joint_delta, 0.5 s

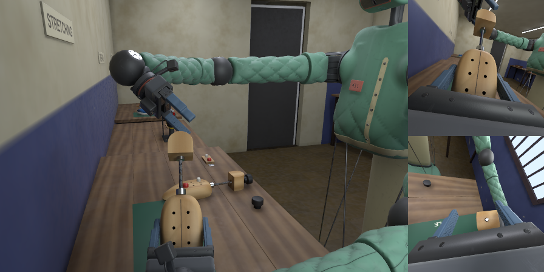R joints 90 9 -85 55 138 -93 43, 883 156 314, -57 53 -63, 10 80 59, 86. L joints 53 26 -31 43 -38 106 -89, 939 303 142, -26 -94 22, -96 27 -1, 85. Torso joints 725. Base. Camera 1052 786 460, -31 -91 -26, -95 32 -1

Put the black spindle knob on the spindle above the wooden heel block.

R536595445777391587515472 L501499500495502502499490 B500500500
